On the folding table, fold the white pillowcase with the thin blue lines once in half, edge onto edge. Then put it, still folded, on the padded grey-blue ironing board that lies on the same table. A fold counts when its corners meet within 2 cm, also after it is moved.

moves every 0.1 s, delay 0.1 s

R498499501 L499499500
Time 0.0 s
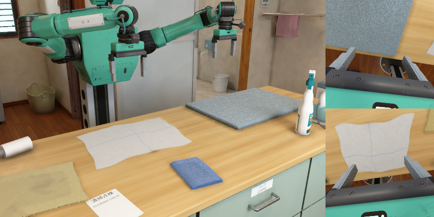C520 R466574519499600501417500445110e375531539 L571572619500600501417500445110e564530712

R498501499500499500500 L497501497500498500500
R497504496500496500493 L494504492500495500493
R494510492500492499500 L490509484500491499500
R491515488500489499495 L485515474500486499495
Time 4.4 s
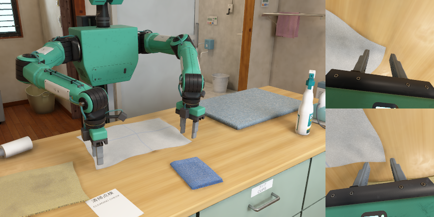C520 R442637477497600507544507410047e371567533 L521637526495600505571507430048e520559615

R500515503 L499516503
R500509502 L500510503
R501503502
hold
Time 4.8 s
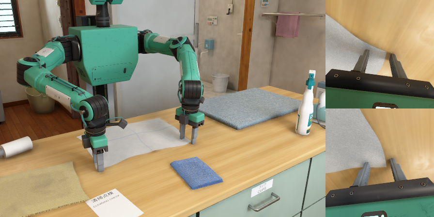C520 R441641477498600506543506410047e372569533 L521641526496600504571506430048e520561615

hold
R500503504 L499504504
R499504505500500501489 L498503505501500501490
R498504506500500500500 L497503506500500500500
R498503508499500499491 L495503507500500499495
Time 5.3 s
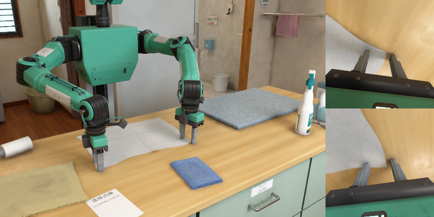C520 R442641477498600504543505410038e370569533 L521641526496600503571505430038e521560615

R497503509499499499500 L495502508499500499500
R498503506498499499497e496500500 L496502506498500498495
R498503504497500499500e495499500 L498502504497500497500
R499503503496500498496e493500500 L499502503497500496497
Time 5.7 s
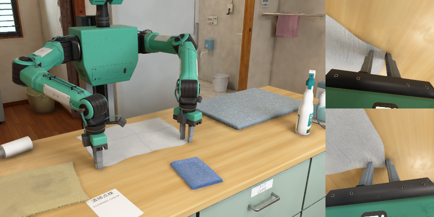C520 R441641480500600501544501410029e366568533 L519641528499600500571501430028e523556617

R498502503492500497500 L498502503495500494500
R498501503488500495496 L499501502491500491497e509491506
R498501503486500493500 L498500503489500489500
R499501503485500493497 L499500503488500488497e509488508
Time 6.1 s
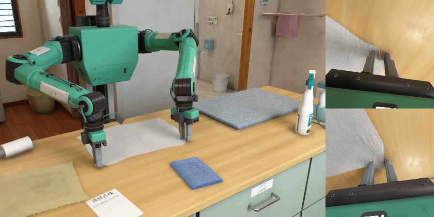C520 R440641480506599488543487411024e357567533 L519640529509599491571487430022e527550620

R498501503484500493500 L499500503488500487500e507490507
R498501504484500492495 L499500503488500487497e505493505
R498502504488500494500 L498501504490500490500e504498503
R498503503493500497497 L498502503494500495497e504503502
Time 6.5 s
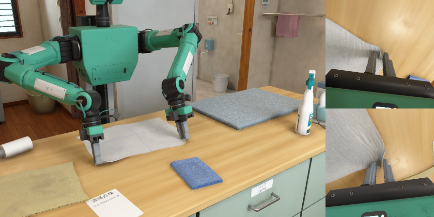C520 R440640481516593467540464416016e347566535 L518639529526593475566464434015e529545623

R499505502503500502500 L500504503502500503500
R500506501512500506497 L501505502509500509497
R500506501516500508500 L501505501513500513500
R500506501517500509500 L500505501514500514504
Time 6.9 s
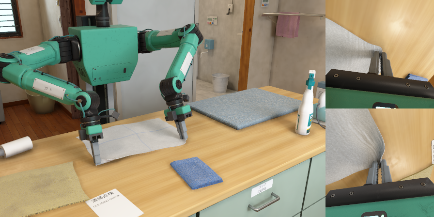C520 R440640481513596474541471414008e351566534 L518640530521595479568470433006e531550623

R499506501516500508500 L500505502513500513500
R499506502514500507500e529501497 L499505502511500511500
R498505504509500505500e518501499 L498504503507500507500
R498504505505500503495 L498503504503500504495
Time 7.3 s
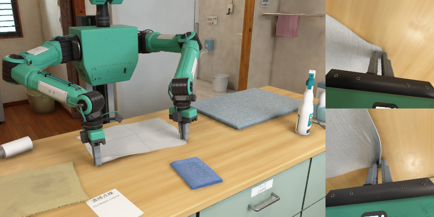C520 R440641481503600494543493410010e360566533 L518641530504600496571494430009e528558620

R497503505503500501495 L498502504
R498502503 L498500503
R499495502500500500500 L500495502500500499500
R499489502499500500500 L500489502
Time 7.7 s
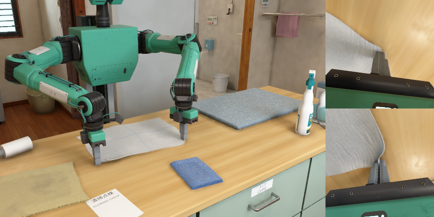C520 R439641482502600497543497410002e360566533 L517641530502600497571496430000e529557621

R499482501498500499500 L500482502498500498500
R500479502497500499500 L499479503
R500485502 L500485502
L500494502500500499500
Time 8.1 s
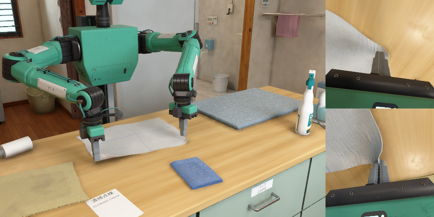C520 R439635483503600494543493410002e358563533 L517634531505600496571494430000e530553622

R500499501
hold
hold
L504497497502500503523
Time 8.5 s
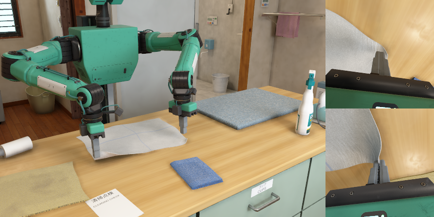C520 R439634482503600494543493410002e358563533 L517634530505600496571493430000e530552622

R500499501 L508496493505501506540
L509496491506501507540
L507496491506501506523
L504497496504500504500
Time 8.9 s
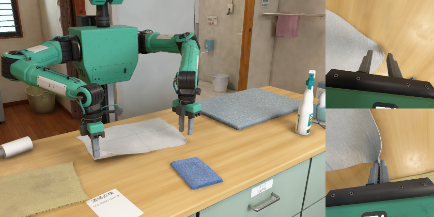C520 R439635482503600494543493410002e358563533 L520632527498600502571503429046e523559617

hold
hold
hold
hold
